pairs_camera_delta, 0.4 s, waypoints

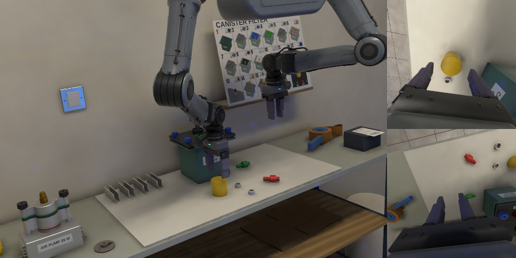R 325 -55 1607, 9 96 27, -85 22 -48, 34. L 88 152 1473, 9 96 27, -52 -18 83, 82. Base. Camera 651, -9 -96 -27

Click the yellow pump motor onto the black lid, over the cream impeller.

R: position x=+0 y=+0 z=+0 | L: position x=+6 y=+52 z=+15 rotation rx=+0.1 ry=+0.0 rz=+0.1 | base forward=+0 left=+0 turn_left=+0.0
